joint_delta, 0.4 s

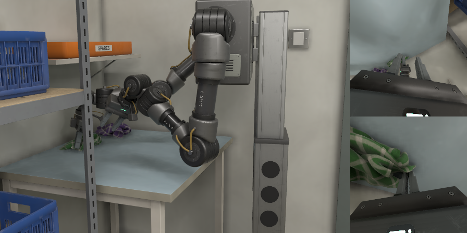R joints 42 -13 -9 48 3 -78 -23, 687 -74 805, 22 10 -97, -56 82 -4, 6. L joints 1 2 -22 133 3 -92 -40, 464 117 938, 63 -23 -74, 71 56 43, 36. Torso joints 795. Base. Camera -79 1489 1236, 21 -96 -18, -98 -21 -1

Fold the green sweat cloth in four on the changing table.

R419510494705486440482496 L500500500500499500501500
